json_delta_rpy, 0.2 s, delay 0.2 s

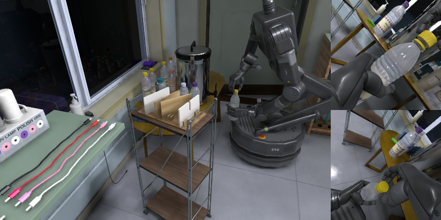R 264 70 556, 0 0 -100, 87 49 0, 35, tips 15 22 124, 24 72 125, 6 72 125, -10 40 64, -22 40 58. L 290 43 418, 60 -80 -1, -80 -60 -4, 29, tips 17 -18 124, 24 -72 128, 4 -52 117, -13 -56 119, -28 -88 109. Base. Camera 534 1560 1278, 13 -85 -51, -99 -12 -6

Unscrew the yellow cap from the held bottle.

{"right": {"grip": 0.36}, "left": {"position": {"x": 0.5, "y": 0.8, "z": 0.3}, "rotation": {"roll": 0.0, "pitch": 0.0, "yaw": 2.3}, "grip": 0.14}}
